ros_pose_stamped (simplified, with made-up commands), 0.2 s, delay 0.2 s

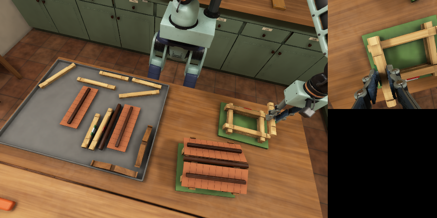R 442 456 121, 0 0 -100, -2 -100 0, 21. Base. Camera 840 53 671, -49 -5 -87, -23 97 8
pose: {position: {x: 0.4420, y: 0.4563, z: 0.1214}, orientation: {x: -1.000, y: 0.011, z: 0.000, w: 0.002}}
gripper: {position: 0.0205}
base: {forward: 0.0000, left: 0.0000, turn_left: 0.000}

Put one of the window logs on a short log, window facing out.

pose: {position: {x: 0.4411, y: 0.4556, z: 0.0936}, orientation: {x: -1.000, y: 0.011, z: 0.000, w: 0.002}}
gripper: {position: 0.0000}
